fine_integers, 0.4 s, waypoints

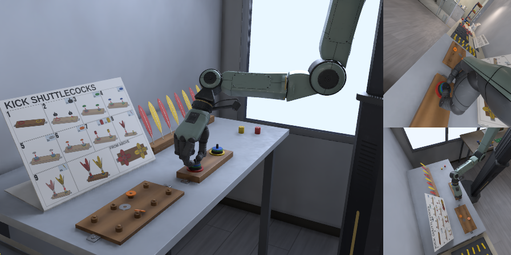R 272 385 877, 1 0 -100, -43 90 0, 10, tips 23 35 129, 24 75 131, 8 53 83, -13 49 74. Base. Camera -632 946 1344, 81 -49 -31, -52 -85 1
27228,38524,87655,-6833,30593,55,1015,2254,3476,12882,2359,7518,13057,815,5283,8267,-1348,4932,7378,0,0,0

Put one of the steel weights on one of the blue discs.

27231,38520,87652,-6833,30593,51,2475,2251,2562,12909,2259,8618,13057,815,5284,8967,-1348,4832,7978,1,-1,2
